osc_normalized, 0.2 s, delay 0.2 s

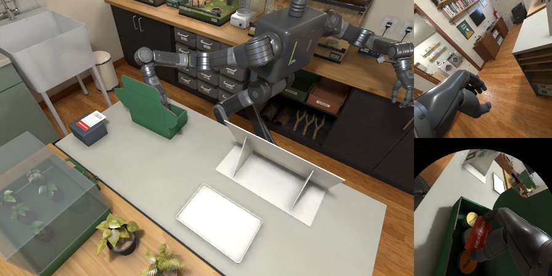R -257 -552 913, -1 -12 -99, 100 -6 0, 86, tips 15 -2 125, 24 98 126, 7 98 126, -10 43 56, -22 42 51. L 471 242 985, 22 -13 -97, -83 49 -26, 30, tips 15 -25 124, 21 -69 125, 4 -70 125, -12 -70 121, -28 -72 110. Base. Camera 568 -941 1660, -51 43 -75, 63 77 1

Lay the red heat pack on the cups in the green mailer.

[0.004, 0.000, -0.063, 0.000, 0.000, 0.000, -0.48, 0.000, 0.000, 0.000, 0.000, 0.000, 0.000, 0.000, 0.000, 0.000, 0.000, 0.000, 0.000, 0.000, 0.000, 0.000, 0.000, 0.000, 0.000, 0.000, 0.000, 0.000, 0.38, 0.000, 0.000, 0.000, 0.000, 0.000, 0.000, 0.000, 0.000, 0.000, 0.000, 0.000, 0.000, 0.000, 0.000, 0.000, 0.000, 0.000, 0.000]
